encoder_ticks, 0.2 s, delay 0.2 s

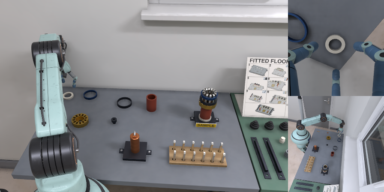R joints -18 57 53 -1 66 -71, 633 211 944, -1 1 -100, 0 100 1, 79, tips 0 -48 147, 41 24 147, -41 24 147. Torso joints 314. Base. Camera -472 -295 1755, 78 5 -62, 6 -100 -1
1842,2700,2649,2036,2797,1235,79,0,-48,147,41,24,147,-41,24,147,314,0,0,2048

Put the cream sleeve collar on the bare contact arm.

1845,2727,2633,2034,2779,1232,79,0,-48,147,41,24,147,-41,24,147,314,0,0,2048
